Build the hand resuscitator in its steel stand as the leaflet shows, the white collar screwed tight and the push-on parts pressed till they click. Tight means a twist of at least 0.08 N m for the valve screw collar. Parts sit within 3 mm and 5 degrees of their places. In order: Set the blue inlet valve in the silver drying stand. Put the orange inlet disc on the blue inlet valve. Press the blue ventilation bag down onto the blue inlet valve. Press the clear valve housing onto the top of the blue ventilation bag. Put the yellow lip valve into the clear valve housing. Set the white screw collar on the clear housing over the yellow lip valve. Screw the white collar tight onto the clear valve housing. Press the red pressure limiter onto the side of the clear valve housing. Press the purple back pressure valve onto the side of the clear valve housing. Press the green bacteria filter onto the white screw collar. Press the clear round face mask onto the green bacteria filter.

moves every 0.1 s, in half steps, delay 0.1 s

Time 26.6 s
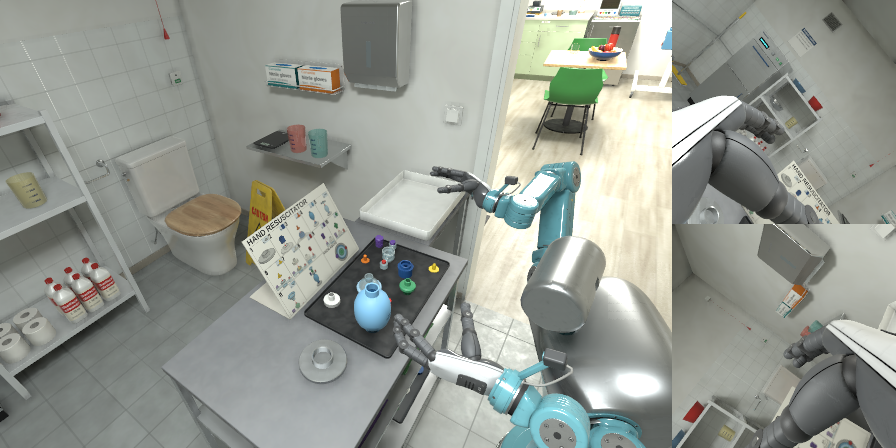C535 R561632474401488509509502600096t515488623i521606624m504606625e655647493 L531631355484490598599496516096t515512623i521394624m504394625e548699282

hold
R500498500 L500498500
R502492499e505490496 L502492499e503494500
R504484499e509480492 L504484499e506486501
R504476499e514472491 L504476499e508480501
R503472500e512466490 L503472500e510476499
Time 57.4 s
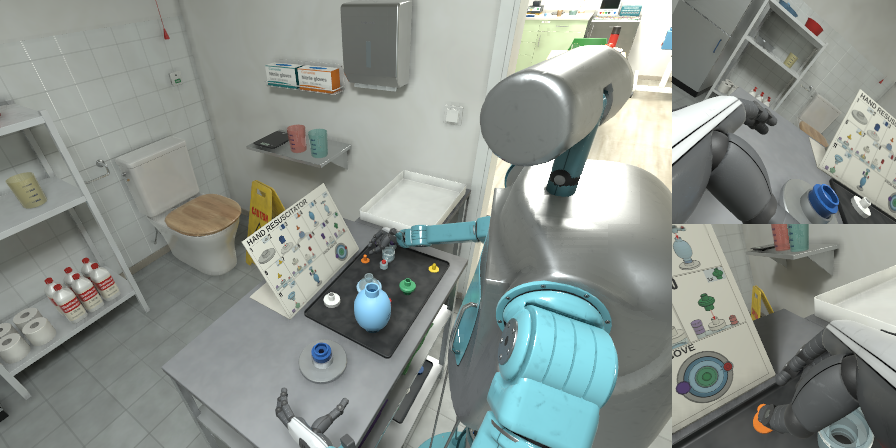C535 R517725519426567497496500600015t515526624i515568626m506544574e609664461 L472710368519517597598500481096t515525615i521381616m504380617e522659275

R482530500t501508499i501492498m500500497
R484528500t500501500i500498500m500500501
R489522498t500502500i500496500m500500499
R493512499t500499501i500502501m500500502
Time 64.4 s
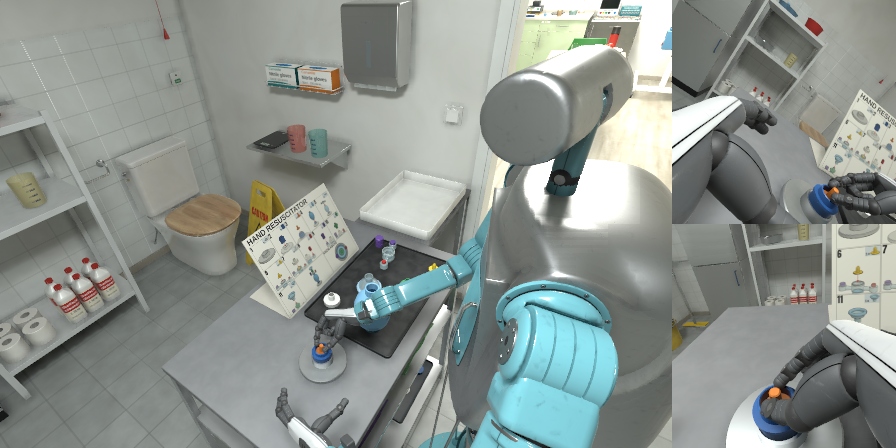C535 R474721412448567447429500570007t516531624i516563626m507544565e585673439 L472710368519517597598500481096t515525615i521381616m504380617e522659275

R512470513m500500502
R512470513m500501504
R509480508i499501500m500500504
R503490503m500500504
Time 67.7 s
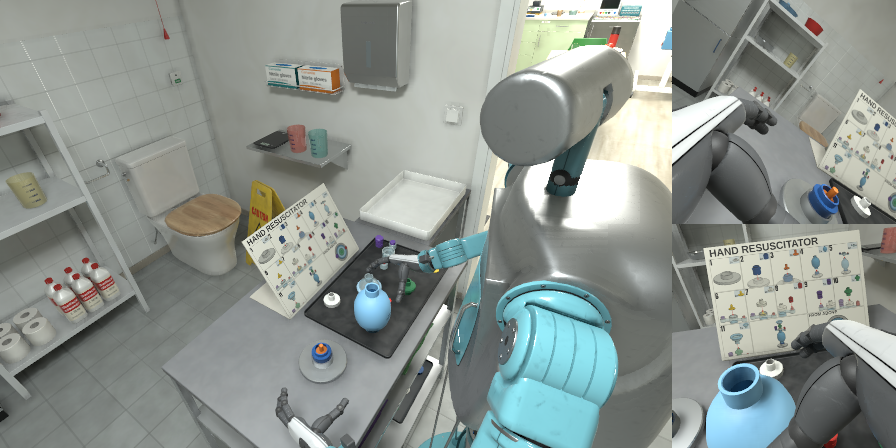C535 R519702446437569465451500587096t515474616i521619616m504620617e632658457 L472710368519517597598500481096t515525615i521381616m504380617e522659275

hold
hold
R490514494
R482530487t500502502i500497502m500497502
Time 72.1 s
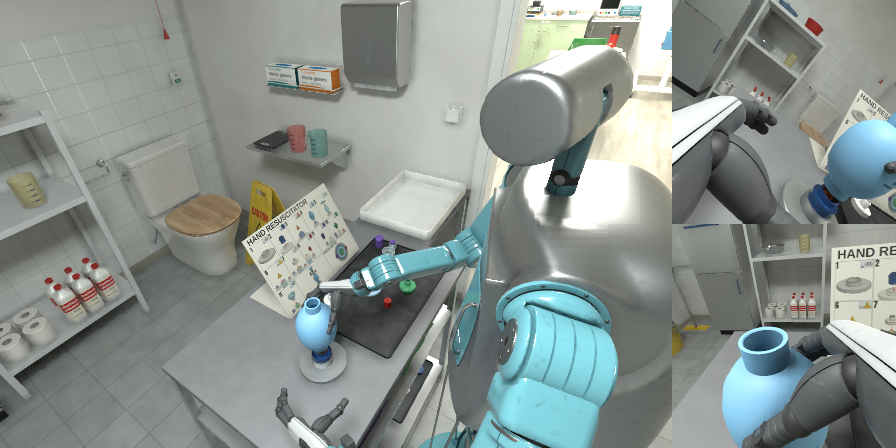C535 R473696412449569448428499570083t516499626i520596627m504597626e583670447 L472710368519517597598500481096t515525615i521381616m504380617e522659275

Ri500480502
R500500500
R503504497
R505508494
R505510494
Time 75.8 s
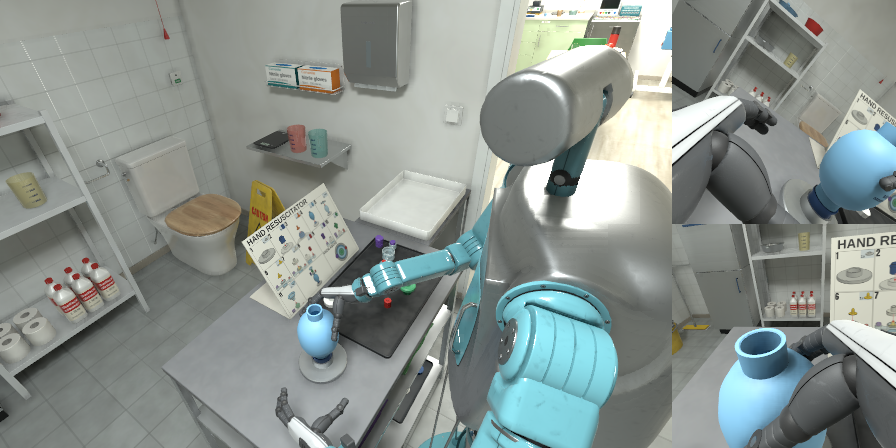C535 R474700412449569448428499570096t516487623i521605624m504605626e584671446 L472710368519517597598500481096t515525615i521381616m504380617e522659275

Rt498488493i500518489m500510494
Rt499493496i500513492m500507496
Ri500502497
Ri500497501
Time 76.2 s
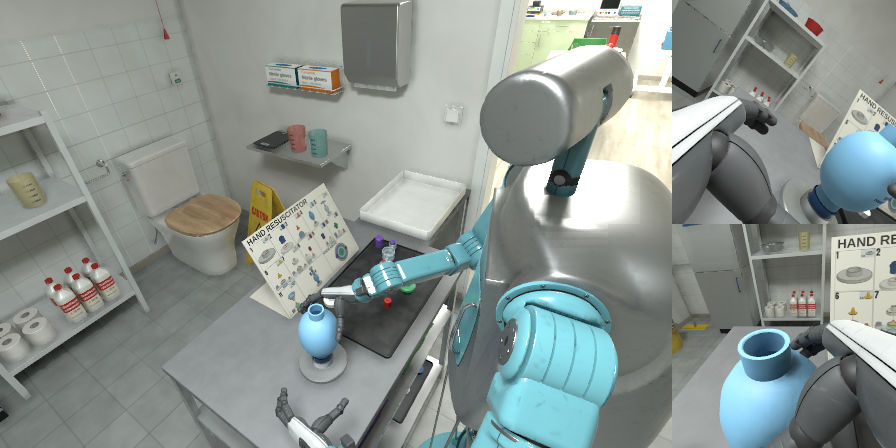C535 R474701412449569448428499570096t515477617i521619616m504617619e584671446 L472710368519517597598500481096t515525615i521381616m504380617e522659275

R502496501
R512480513500504500500
R528464532500512500500t500501501i500498502m500497502
R545472558500524500500t500508504i500492505m500491505e549502511
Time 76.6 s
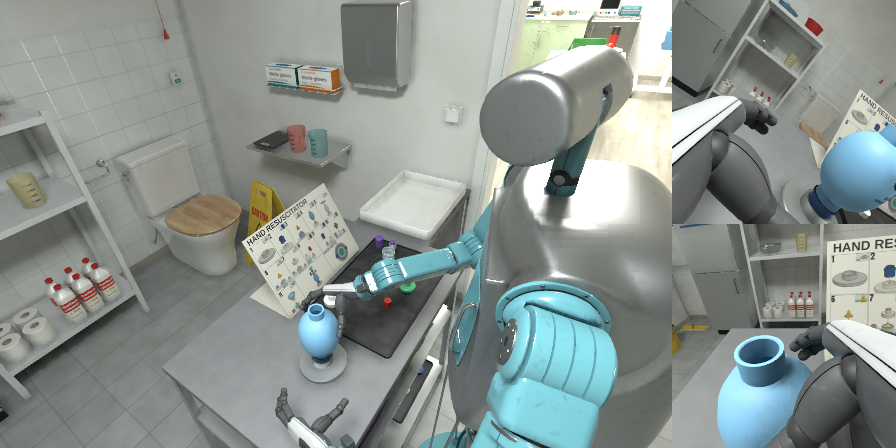C535 R476697415447569450431500573096t515477617i521616618m504616620e587671447 L472710368519517597598500481096t515525615i521381616m504380617e522659275

R557488575500536500500t500512506i500488507m500488506e564506500
R560504584500542500500i500487506m500488504e568508485
R560514586500546500500t500506503i500487503m500488501e565508474
R560520586500548500500t500508502i500490501m500488500e559504469
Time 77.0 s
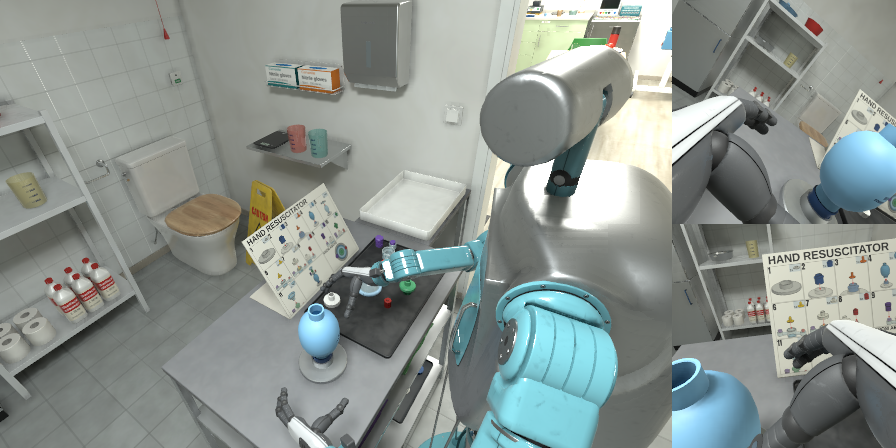C535 R488696433435569467455500589096t515488623i521601626m504601625e601672445 L472710368519517597598500481096t515525615i521381616m504380617e522659275

R559522585500548500500t500510501i500490500m500488500e550504467
R556524585501548498500i500489500m500489501e540504466
R556524585500548497500t500509500i500496500m500495500e532502466
R556524585498550499500t500507500i500496500m500496500e525502468
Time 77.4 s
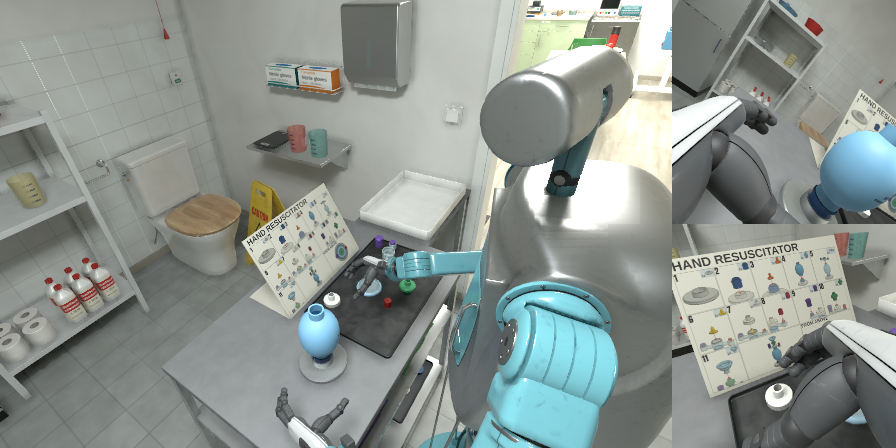C535 R500701452428569491488500599074t515499624i521588626m504588626e611673439 L472710368519517597598500481096t515525615i521381616m504380617e522659275

R557524584500550500500t500506500i500497500e516502472
R556522585501548498500t500505500i500497500
R556522585501548498500t500505500m500498500
R554522584500548500500t500513500i500493500m500496499e493504481
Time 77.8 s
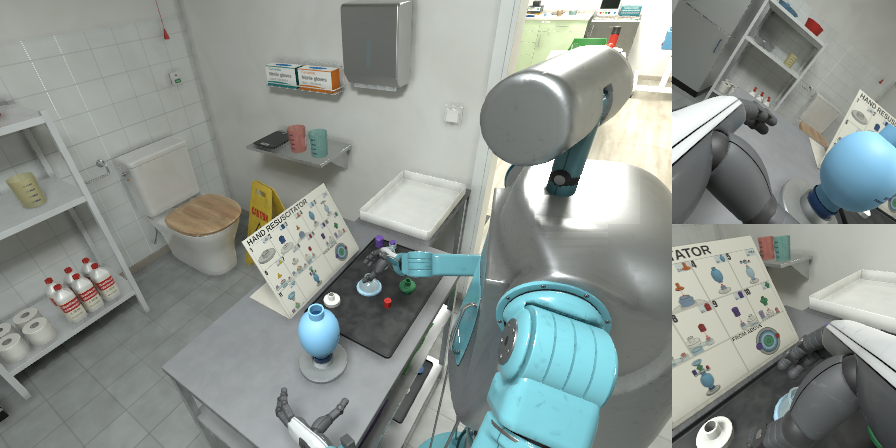C535 R511705469429569514519500598065t515506624i521586626m504586625e613673435 L472710368519517597598500481096t515525615i521381616m504380617e522659275

R554524584500548500500t500503500i500499500m500499500e489502501
R553522585501548498500t500498500i500502500m500502500e483500520
R553522585500548497500e477502520
R550522586498548499500e470504511
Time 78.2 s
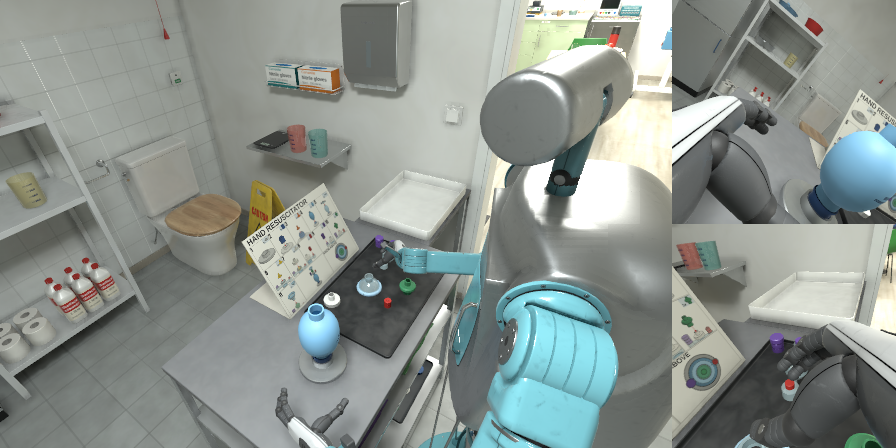C535 R525710491440570540556500583061t515509624i521585626m504586625e610673435 L472710368519517597598500481096t515525615i521381616m504380617e522659275

R549524584500546500500e464504508
R543528579501542498500e460502513
R536530571500536497500
R521532555498526499500
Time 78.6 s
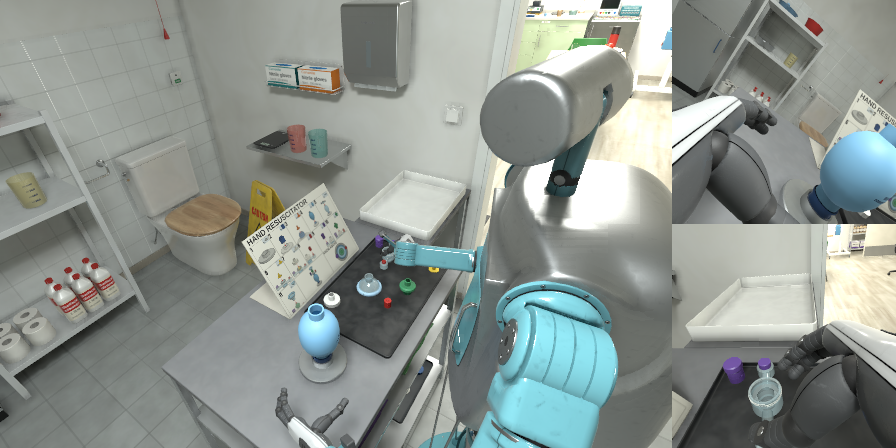C535 R534715507454570555577500564063t515508624i521586626m504586625e604674437 L472710368519517597598500481096t515525615i521381616m504380617e522659275

R507532535500514500500
R500520518500506500500
hold
R500500500
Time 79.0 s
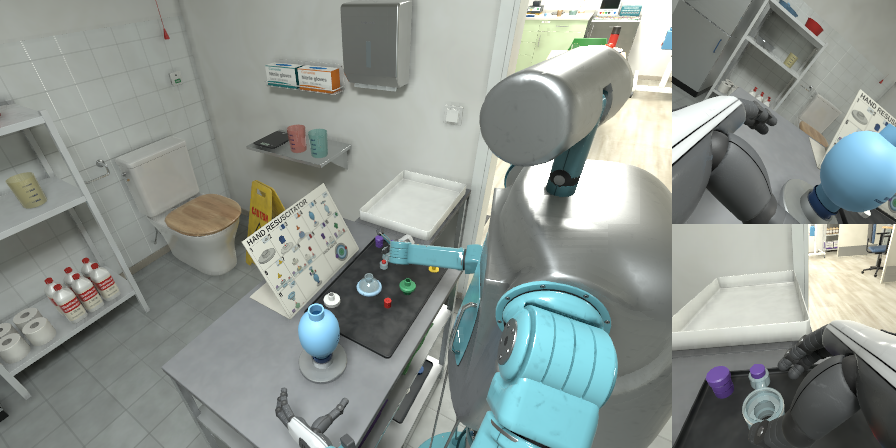C535 R536721514460570559583500556063t515508624i521586626m504586625e597674440 L472710368519517597598500481096t515525615i521381616m504380617e522659275

hold
R500502500
R496514505
R492526509t500503500i500498500m500497500
R490530512t500504500i500496500m500495500
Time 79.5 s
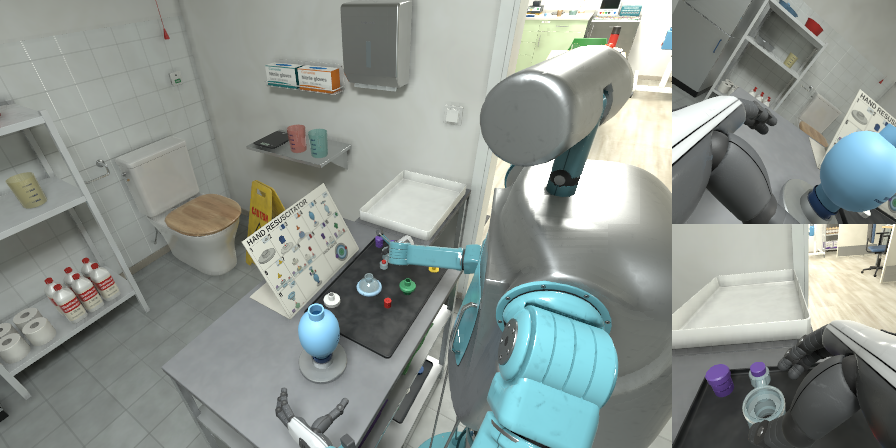C535 R535723515460570559583500556062t515509624i521586626m504586625e596674440 L472710368519517597598500481096t515525615i521381616m504380617e522659275

R491530513
R492528512t500504500m500499500
R494522510t500512499i500493499m500497499
R496512505t500503500i500498500m500499500
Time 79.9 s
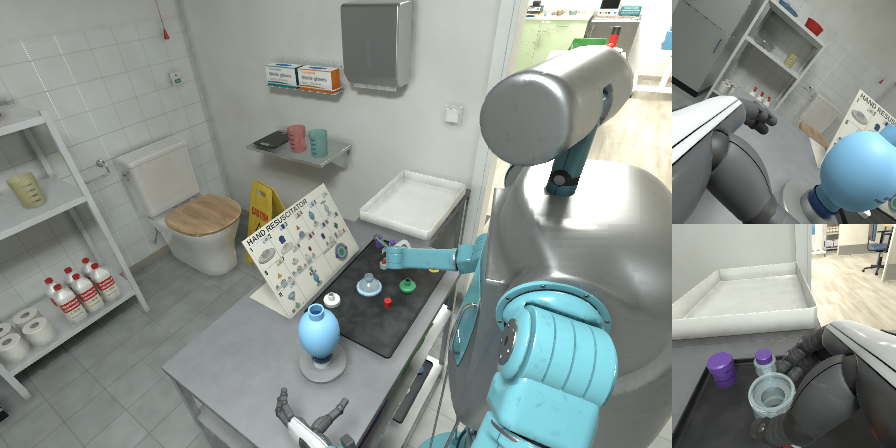C535 R533729517460570559583500556051t515515624i521580625m504581625e591673442 L472710368519517597598500481096t515525615i521381616m504380617e522659275

R499504502t500497500i500501500
hold
Rt500502500i500497500m500497500
Ri500495500m500495500
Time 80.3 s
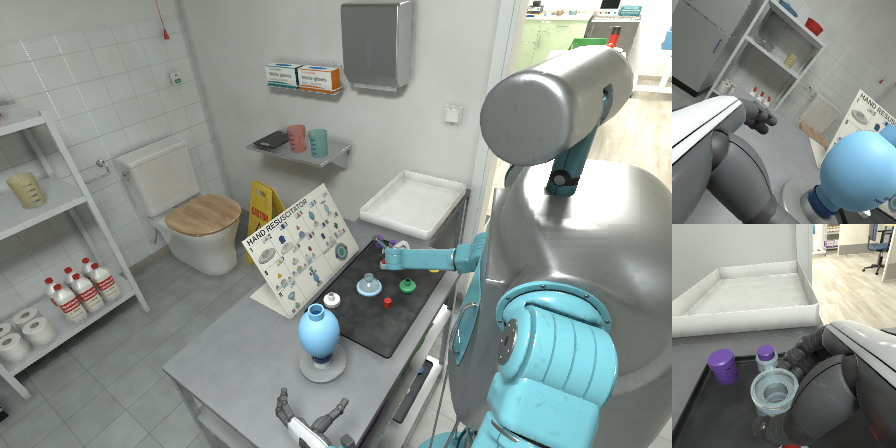C535 R533730517460570559583500556052t515514624i521581625m504581625e591673442 L472710368519517597598500481096t515525615i521381616m504380617e522659275

Rt500505500i500495500m500495500
Rt500504500i500495500m500495500
Rt500499500i500499500m500495500
Rt500504500i500497500m500499500
Rt501516497i500490498m500497499
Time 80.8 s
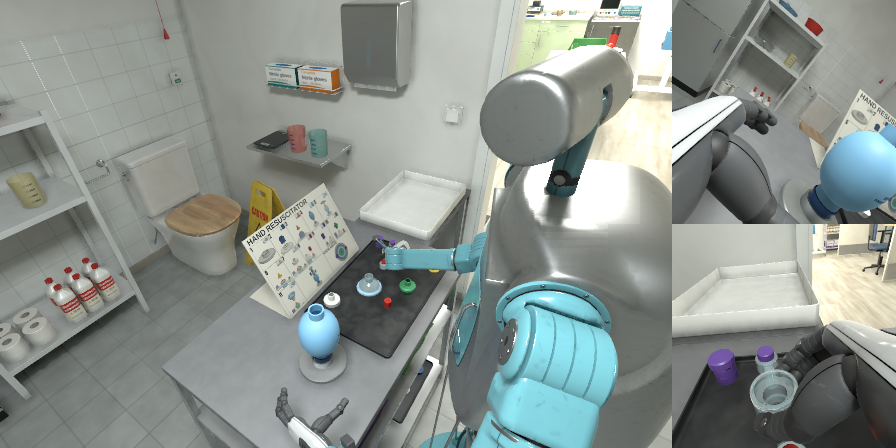C535 R533730517460570559583500556044t515516624i521575626m504574625e591673442 L472710368519517597598500481096t515525615i521381616m504380617e522659275

Rt502527494i500484497m500494498
Rt502529492i499482495m500491497
Rt502529492i499480495m500489497
hold
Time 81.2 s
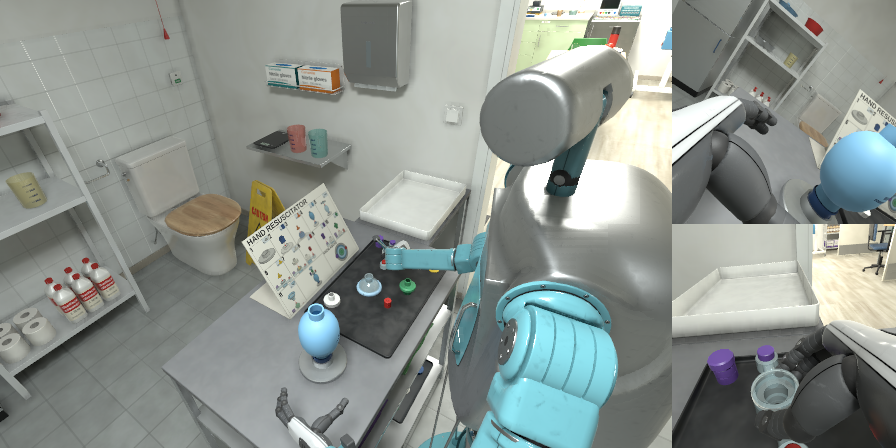C535 R533730517460570559583500556039t516520624i521574625m504574625e591673442 L472710368519517597598500481096t515525615i521381616m504380617e522659275

hold
hold
R497478492500492500500
R490452481500480500500
R479436463502462501500e571500500
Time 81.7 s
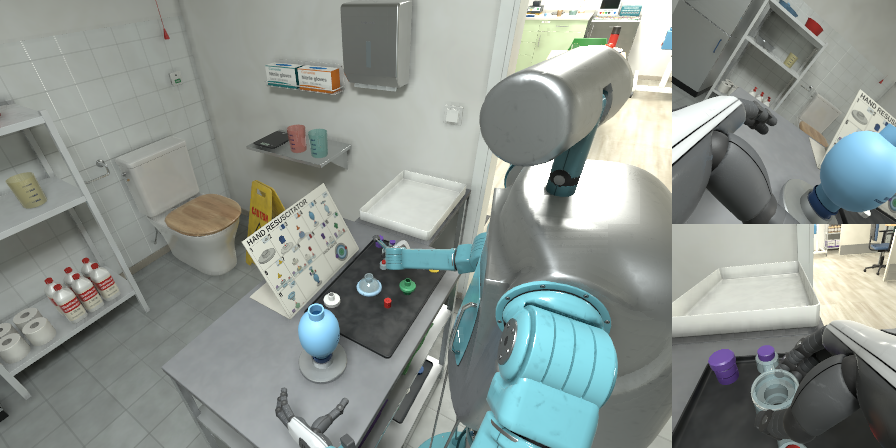C535 R533728517459570558581500558039t515520624i521574625m503574625e592673442 L472710368519517597598500481096t515525615i521381616m504380617e522659275

R470432445500446500500e586494508
R466432436500440500500e585486515
R462436433500438500500e576480526
R460440433502436501500e565474538
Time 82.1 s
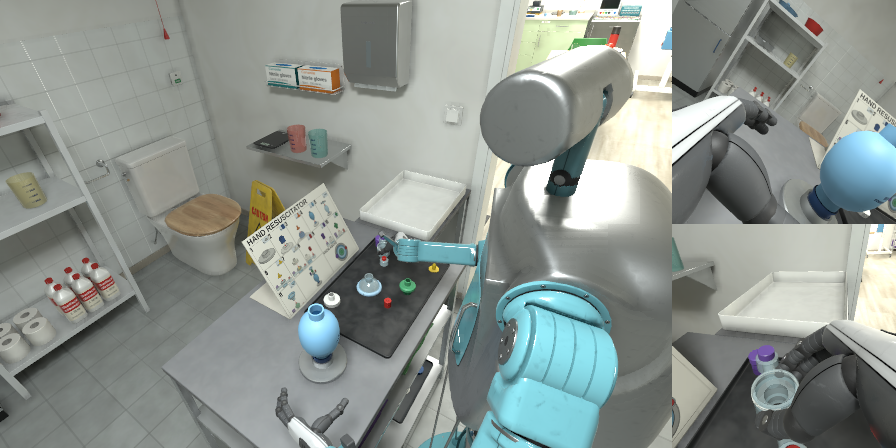C535 R525712504439570537552500586039t515520624i521574625m503574625e612671444 L472710368519517597598500481096t515525615i521381616m504380617e522659275

R460440433502436501500e556468548
R458440435500436500500e544462559
R458442435500436500500e532456570
R458442435499438502500e519450579
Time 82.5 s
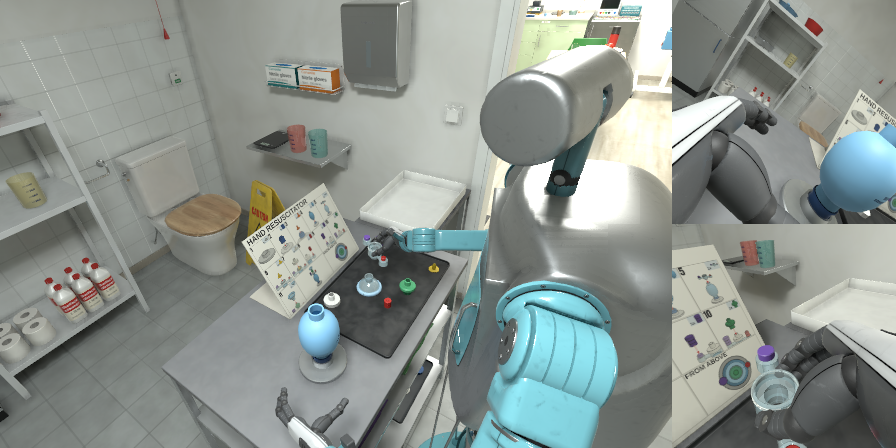C535 R517701490430570510513499599039t515520624i521574625m503574625e620666452 L472710368519517597598500481096t515525615i521381616m504380617e522659275

R457442434499438502500
R454444434500436500500
R452448433500436500500
R451452431498436499500
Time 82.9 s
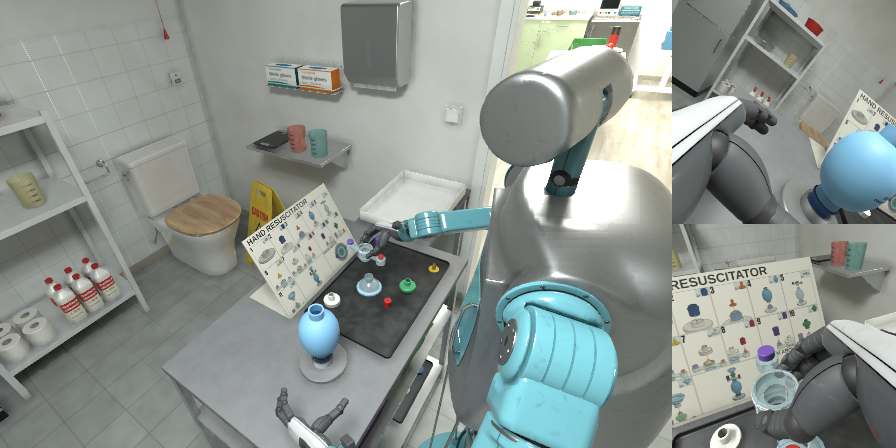C535 R509689474433570477467499595039t515520624i521574625m503574625e622655469 L472710368519517597598500481096t515525615i521381616m504380617e522659275

R449456430497436500500
R448462429499438502500
R446466427500438500500
R443470425500438500500
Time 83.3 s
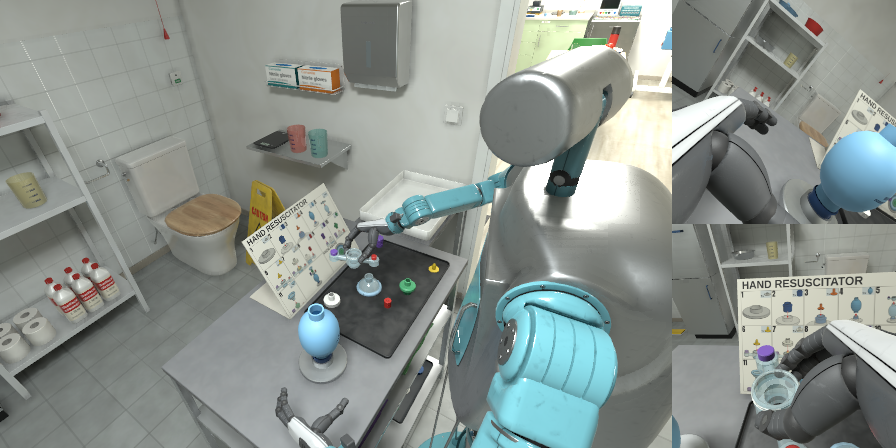C535 R499680457451570449428500569039t515520624i521574625m503574625e611644483 L472710368519517597598500481096t515525615i521381616m504380617e522659275

R441472425499438502500
R440474422499438502500
R439474421500438500500
R437476417500438500500
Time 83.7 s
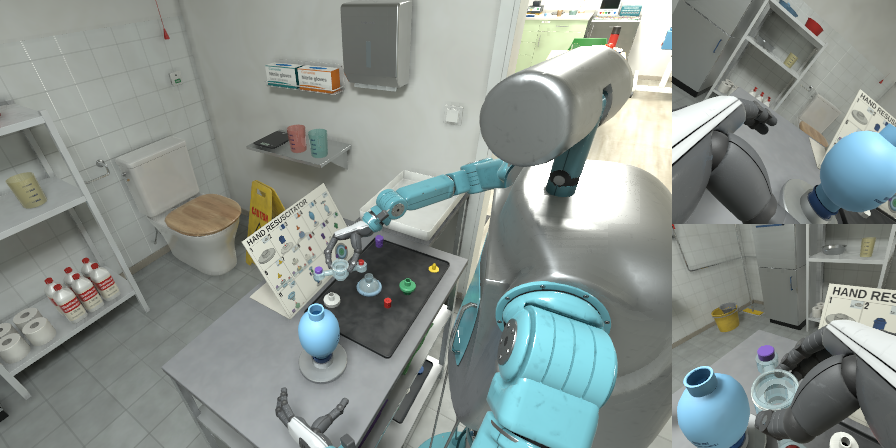C535 R487675437483570431403500525039t515520624i521574625m503574625e585637488 L472710368519517597598500481096t515525615i521381616m504380617e522659275

R438478415500438500500
R443482416499440502500
R449490422499444502500
R463506442500458503500
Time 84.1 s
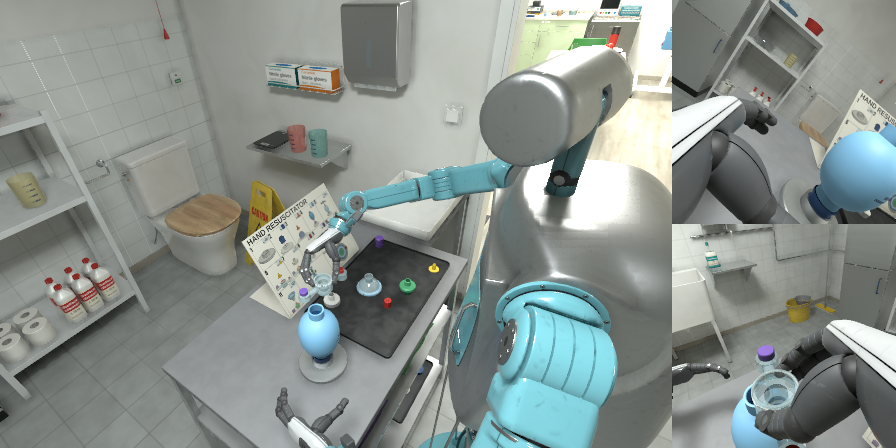C535 R476671419515570430402501480039t515520624i521574625m503574625e559639476 L472710368519517597598500481096t515525615i521381616m504380617e522659275

R478518465502474501500
R492514485500488500500
R498506496
hold
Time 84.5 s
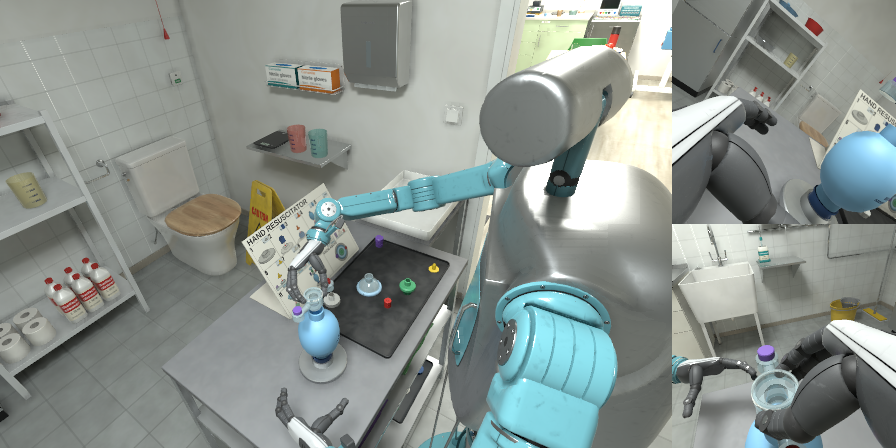C535 R473673412527570434407500463039t515520624i521574625m503574625e552639469 L472710368519517597598500481096t515525615i521381616m504380617e522659275

hold
R501506498504502501500
R504510498506500502500
R503512500506500502500
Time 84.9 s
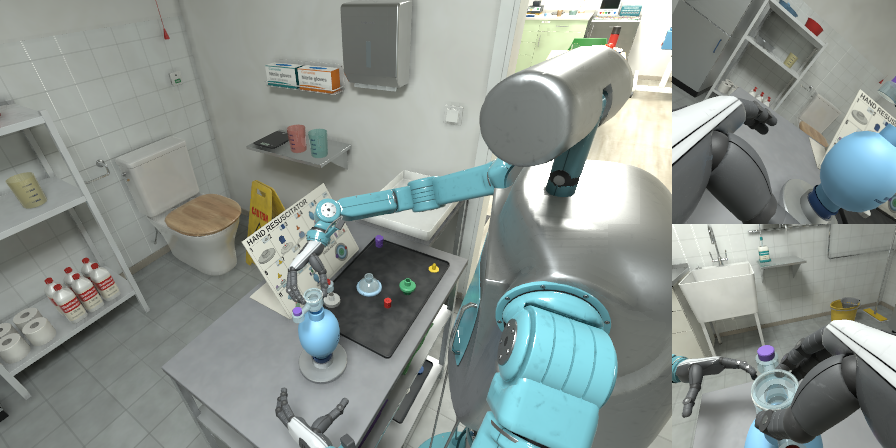C535 R473674412526571435407500464039t515520624i521574625m503574625e552640469 L472710368519517597598500481096t515525615i521381616m504380617e522659275

R500514500
R500518500
R500520500
R500512500
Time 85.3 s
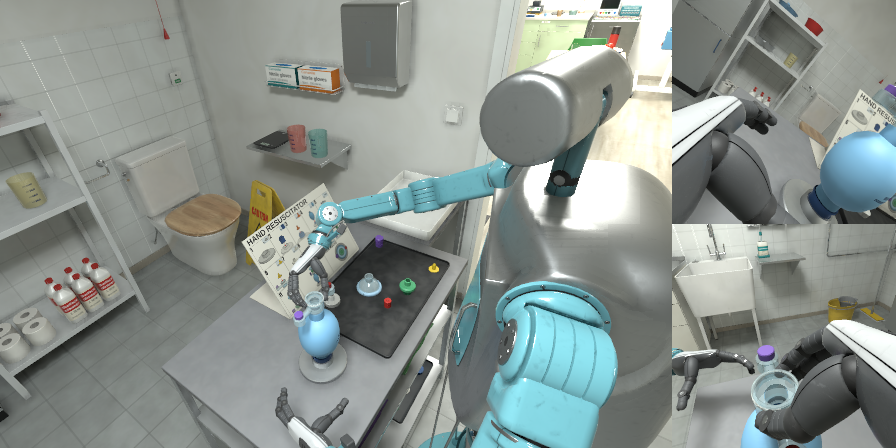C535 R473678412525573436407500464039t515520624i521574625m503574625e552641469 L472710368519517597598500481096t515525615i521381616m504380617e522659275

hold
hold
R500508500
R500516500
R500522500
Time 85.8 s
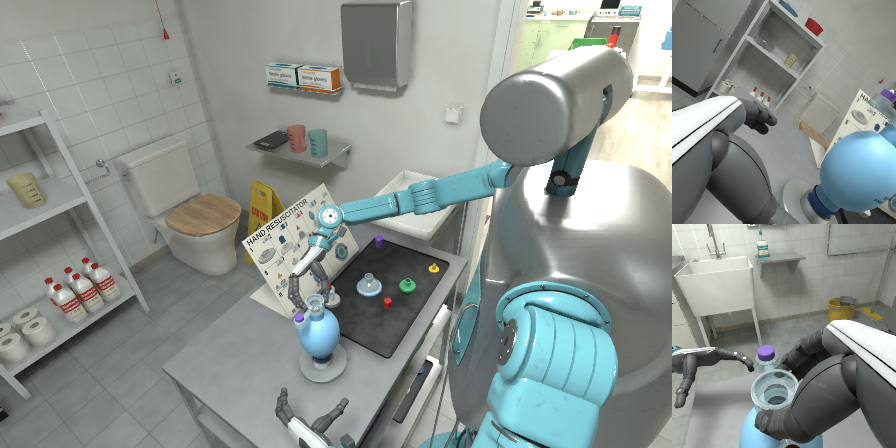C535 R473679412525573436407500464039t516520624i521574625m504574625e552641468 L472710368519517597598500481096t515525615i521381616m504380617e522659275

R502528501
R503534500
R503540500
R503538500
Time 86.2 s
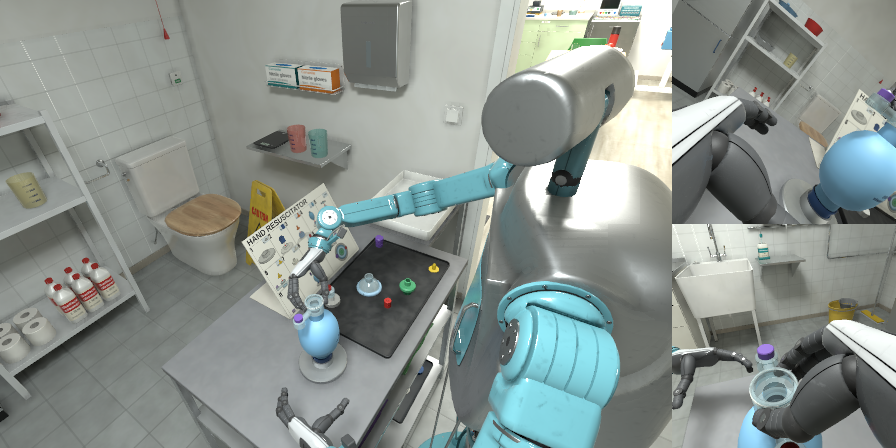C535 R472680412525572435407499463039t519520624i522574625m504573625e552642467 L472710367519517597598500481096t515525615i521381616m504380617e522659275

hold
hold
R504524501
R504512501
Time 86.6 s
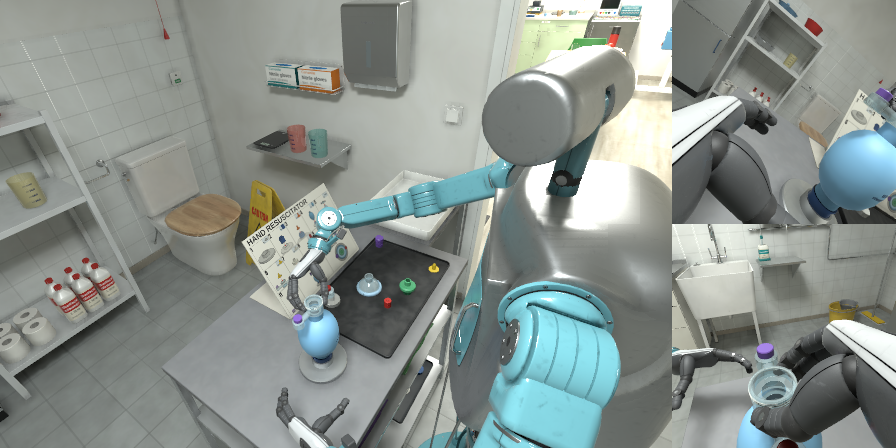C535 R472680412524572435407498463039t520520624i523574625m504573625e552642467 L472710367519517597598500481096t515525615i521381616m504380617e522659275

R501502498
R498496499
R498492499
R498488499
